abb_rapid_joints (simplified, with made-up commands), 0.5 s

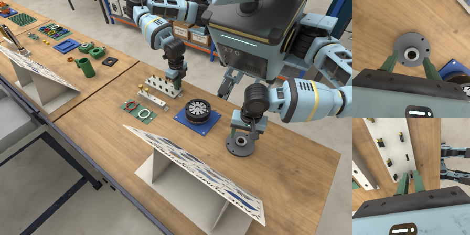R joints 144 45 -117 132 -85 72 -9, 386 -184 855, 0 0 -100, -100 -1 0, 16. L joints 130 48 -98 112 -86 86 -98, 486 224 878, 1 0 -100, 33 -94 0, 66. Torso joints 342. Base. Camera 939 324 1522, -45 -44 -77, -64 77 -7
T_ROB_R: MoveAbsJ [143.9,45.2,-117.1,131.7,-85.4,71.6,-8.7], v10, fine, tool0;
T_ROB_R: g_MoveTo 15.8;
T_ROB_L: MoveAbsJ [130.0,48.5,-98.4,111.6,-86.3,85.9,-98.1], v10, fine, tool0;
T_ROB_L: g_MoveTo 65.8;
Set_torso [341.7];
Set_base [0.0,0.0,0.0];

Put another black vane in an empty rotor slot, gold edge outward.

T_ROB_R: MoveAbsJ [143.7,45.1,-117.2,131.7,-85.7,71.5,-8.6], v10, fine, tool0;
T_ROB_R: g_MoveTo 0.0;
Set_base [0.2,-0.1,0.0];
